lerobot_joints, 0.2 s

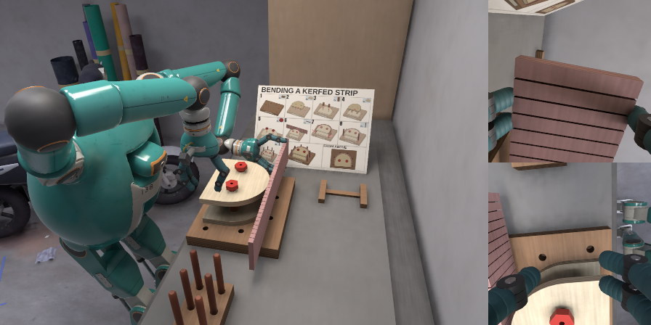R joints 146 68 -106 120 123 -76 -108, 381 -135 245, 0 -1 -100, -100 4 0, 48, tips 0 -33 146, 12 32 147, -12 32 147. L joints 88 76 -121 132 -45 -86 -40, 506 263 104, 99 -10 -2, 3 14 99, 89, tips 0 54 145, 12 -50 146, -12 -53 147. Torso joints 442. Base. Camera 675 -774 739, -24 81 -53, 97 25 -6
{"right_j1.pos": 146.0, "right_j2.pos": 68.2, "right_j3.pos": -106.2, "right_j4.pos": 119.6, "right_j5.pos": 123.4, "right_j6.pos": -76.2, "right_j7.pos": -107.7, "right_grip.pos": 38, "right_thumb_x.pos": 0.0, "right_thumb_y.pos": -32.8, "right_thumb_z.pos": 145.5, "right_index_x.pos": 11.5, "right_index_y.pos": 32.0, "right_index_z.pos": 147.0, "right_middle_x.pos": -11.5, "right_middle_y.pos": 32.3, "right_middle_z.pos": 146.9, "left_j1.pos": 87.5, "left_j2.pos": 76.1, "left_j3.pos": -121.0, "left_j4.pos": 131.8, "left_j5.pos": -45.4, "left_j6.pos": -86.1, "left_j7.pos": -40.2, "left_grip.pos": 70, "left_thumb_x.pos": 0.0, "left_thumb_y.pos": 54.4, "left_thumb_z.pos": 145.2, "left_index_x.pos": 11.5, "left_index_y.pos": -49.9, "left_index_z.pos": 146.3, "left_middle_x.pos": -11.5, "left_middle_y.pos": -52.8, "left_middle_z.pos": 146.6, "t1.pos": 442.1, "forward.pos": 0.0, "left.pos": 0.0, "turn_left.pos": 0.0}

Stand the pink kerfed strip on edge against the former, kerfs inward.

{"right_j1.pos": 146.0, "right_j2.pos": 68.2, "right_j3.pos": -106.2, "right_j4.pos": 119.7, "right_j5.pos": 123.4, "right_j6.pos": -76.1, "right_j7.pos": -107.6, "right_grip.pos": 38, "right_thumb_x.pos": 0.0, "right_thumb_y.pos": -32.8, "right_thumb_z.pos": 145.5, "right_index_x.pos": 11.5, "right_index_y.pos": 32.3, "right_index_z.pos": 146.6, "right_middle_x.pos": -11.5, "right_middle_y.pos": 32.3, "right_middle_z.pos": 147.0, "left_j1.pos": 86.6, "left_j2.pos": 75.5, "left_j3.pos": -120.6, "left_j4.pos": 131.9, "left_j5.pos": -45.9, "left_j6.pos": -87.3, "left_j7.pos": -39.3, "left_grip.pos": 58, "left_thumb_x.pos": 0.0, "left_thumb_y.pos": 29.6, "left_thumb_z.pos": 144.0, "left_index_x.pos": 11.5, "left_index_y.pos": -30.6, "left_index_z.pos": 145.6, "left_middle_x.pos": -11.5, "left_middle_y.pos": -29.3, "left_middle_z.pos": 145.5, "t1.pos": 442.2, "forward.pos": 0.0, "left.pos": 0.0, "turn_left.pos": 0.0}
